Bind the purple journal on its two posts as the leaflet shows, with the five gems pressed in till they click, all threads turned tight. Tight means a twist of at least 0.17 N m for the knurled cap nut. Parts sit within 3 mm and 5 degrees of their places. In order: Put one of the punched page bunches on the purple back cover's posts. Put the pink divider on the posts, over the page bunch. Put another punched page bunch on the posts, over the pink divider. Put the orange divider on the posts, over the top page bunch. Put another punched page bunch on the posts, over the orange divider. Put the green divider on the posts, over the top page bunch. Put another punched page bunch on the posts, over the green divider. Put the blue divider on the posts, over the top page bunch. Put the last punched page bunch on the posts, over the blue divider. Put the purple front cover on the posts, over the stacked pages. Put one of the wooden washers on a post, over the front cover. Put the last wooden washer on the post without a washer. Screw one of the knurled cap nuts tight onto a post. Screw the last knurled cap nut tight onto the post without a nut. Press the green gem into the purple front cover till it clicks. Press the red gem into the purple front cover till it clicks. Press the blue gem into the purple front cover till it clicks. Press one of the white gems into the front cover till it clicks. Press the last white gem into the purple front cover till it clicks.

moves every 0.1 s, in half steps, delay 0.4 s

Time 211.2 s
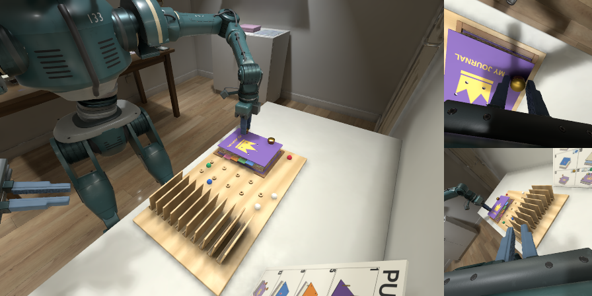C539 R431571310582542538521540411012e313534302 L519614419499600499538502593030e503535489

L500500500502398500500
L498502500502398500500
L500500500502398502500
L500500500502398502500
L500500500502398500500
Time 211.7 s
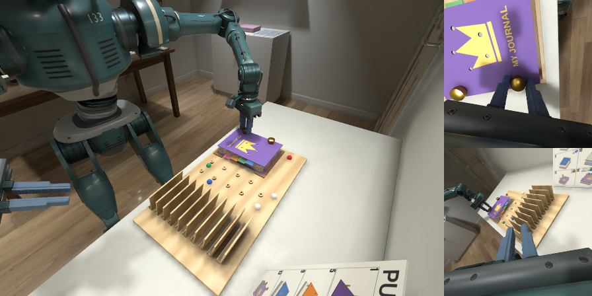C539 R431571310582542538521540411012e313534302 L519614419499600498444501583030e503535489

L500500500502398500500
L500500500500398500500
L500500500500398500500
L500500500502398502500
L500500500502398502500
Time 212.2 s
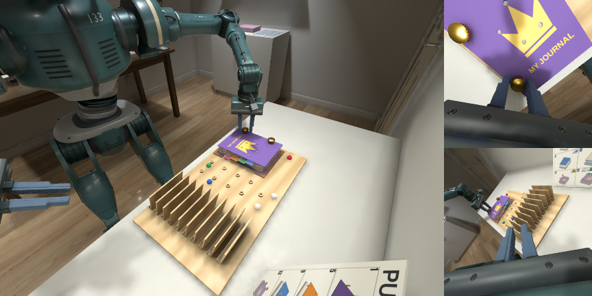C539 R431571310582542538521540411012e313534302 L519614419500600499400500500030e503535489

L500500500500398500500
L500500500500398500500
L500500500502398502500
L500500500502398502500
L500500500500398500500
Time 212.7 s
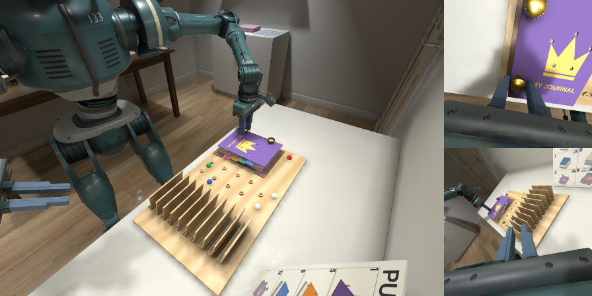C539 R431571310582542538521540411012e313534302 L519614419499600499444499417030e503535489

L500500500500398500500
L500500500502398502500
L500500498502398502500
L500500500502398500500
L500500500502398500500
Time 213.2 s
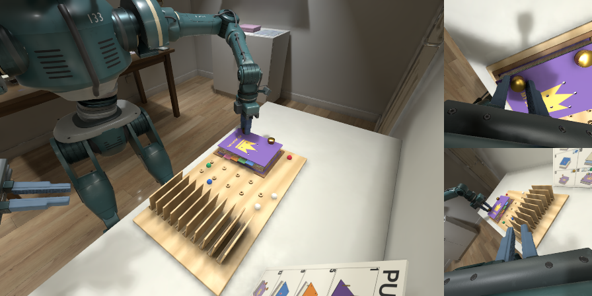C539 R431571310582542538521540411012e313534302 L519614419500600498538498407030e503535489

L500500500500406500500
L500500500500440500500
hold
hold
hold
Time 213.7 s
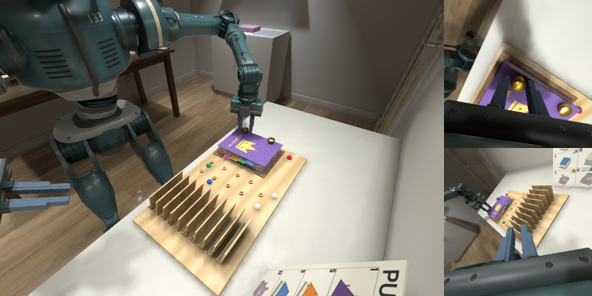C539 R431571310582542538521540411012e313534302 L519614419499600499598500479030e503536489

L500500500500500500470
hold
hold
hold
hold
hold
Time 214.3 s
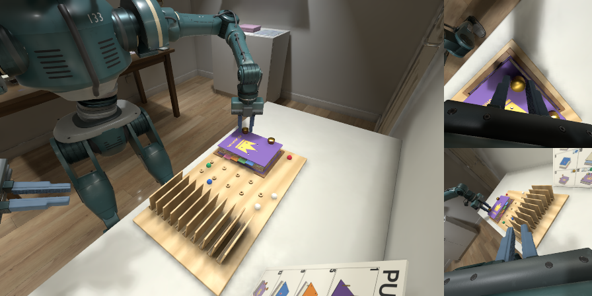C539 R431571310582542538521540411012e313534302 L519614419499600499600501496026e503536489

L500500500500524500500
L500500500498566500500
L500500500498592500500
L500500500498600498500
L500500500498602498500
L500500500498602498500
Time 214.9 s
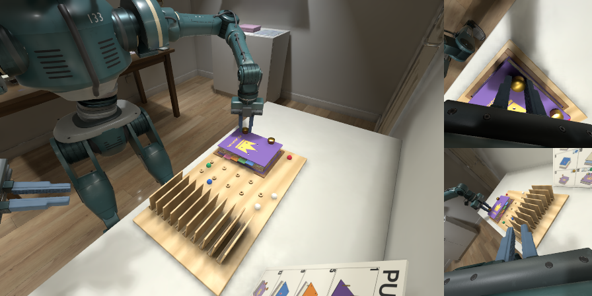C539 R431571310582542538521540411012e313534302 L519614419499600499598500482024e503536489

L500500500498602498500
L500500500498602498500
L500500500498602500500
L500500500498602500500
L500500500498602498500
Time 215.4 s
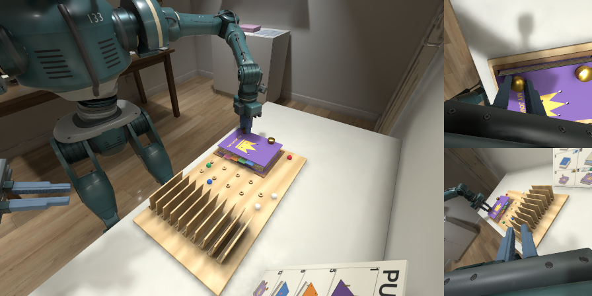C539 R431571310582542538521540411012e313534302 L519614419499600499541499409024e503536489

L500500500498604498500
L500500500498604500500
L500500500498602500500
L500500500498602500500
L500500500498602500500
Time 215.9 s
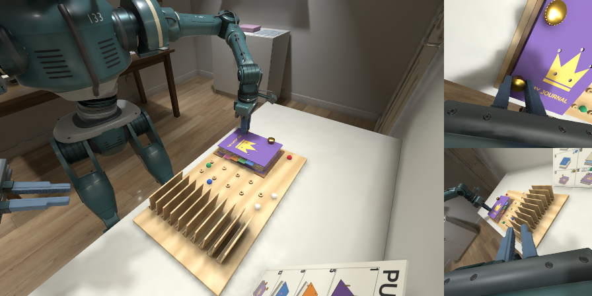C539 R431571310582542538521540411012e313534302 L519614419500600499448499415024e503536489

L500500500498602500500
L500500502498602500500
L500500502498602500500
L500500502498602500500
L500500500498602498500
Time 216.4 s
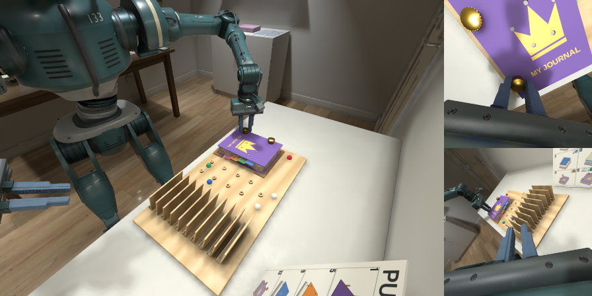C539 R431571310582542538521540411012e313534302 L519614419500600499400500496024e503536489

L500500500500602498500
L500500500498602498500
L502500500498604498500
L502500500498602498500
L502500500498602498500e504492498
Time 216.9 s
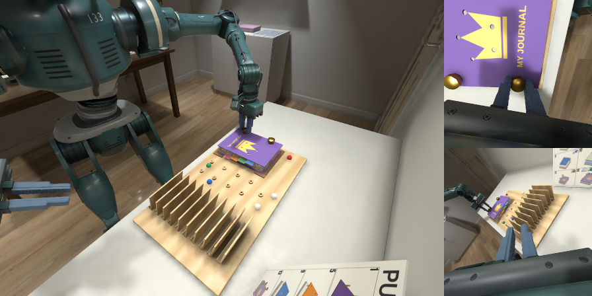C539 R431571310582542538521540411012e313534302 L519615419499600498441501580024e503536489

L502500500498602498500
L502500500496602500500
L500500500496602500500
L500500500498602500500
L500500500498580500500
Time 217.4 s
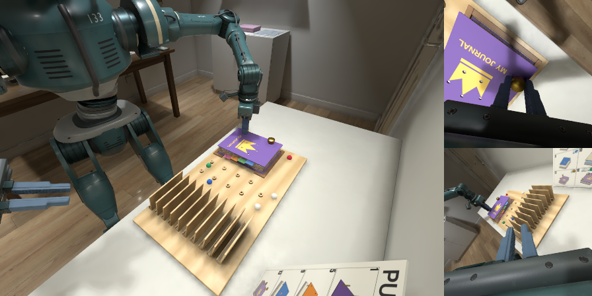C539 R431571310582542538521540411012e313535302 L519615419499600499534501594024e503535489

L500500500498536500500
hold
hold
L500500500500500500510
L500500500500500500506
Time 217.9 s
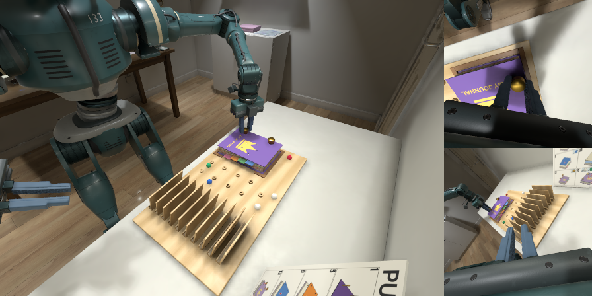C539 R431571310582542538521540411012e313535302 L519615419499600499593501538024e503535489

L500500498500492500500
L500500498500454500500
L500500500500412502500
L500500502500394502500
L500500502502392500500
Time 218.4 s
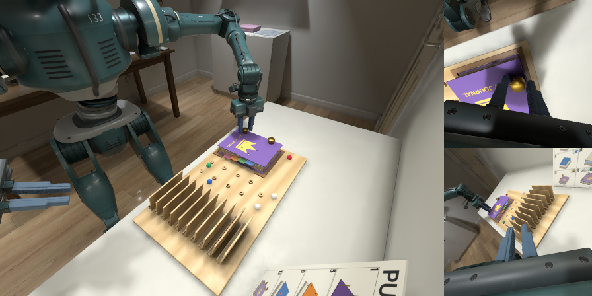C539 R431571310582542538521540411012e313535302 L519615419500600499593501537030e503535489

L500500500502392500500
L500500498502392502500
L500500500500390502500
L500500500502390500500
L498500500502392500500
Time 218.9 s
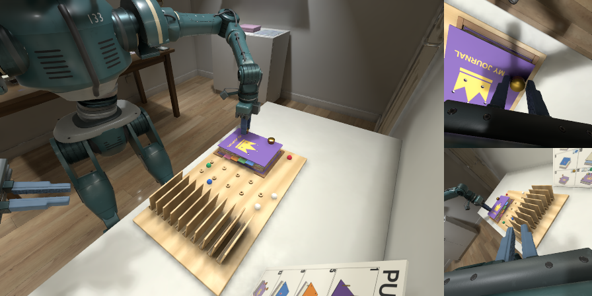C539 R431571310582542538521540411012e313535302 L519615419500600499532502595030e503535489

L498502500502390502500
L500500502502390502500
L500500500502390500500
L500500500502390500500
L500500500500392502500
